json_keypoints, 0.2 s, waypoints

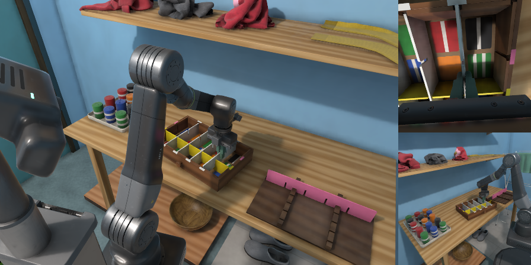R 484 -188 61, 0 0 -100, -46 -89 0, 3. Base. Camera -315 -293 768, 78 19 -60, 24 -97 1
{"arm": {"points": [484.2, -187.6, 181.0, 489.3, -177.2, 61.0, 478.6, -197.9, 61.0]}, "base": [0.0, 0.0, 0.000]}

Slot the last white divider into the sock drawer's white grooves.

{"arm": {"points": [483.9, -187.7, 168.1, 488.6, -178.7, 48.1, 479.3, -196.7, 48.1]}}
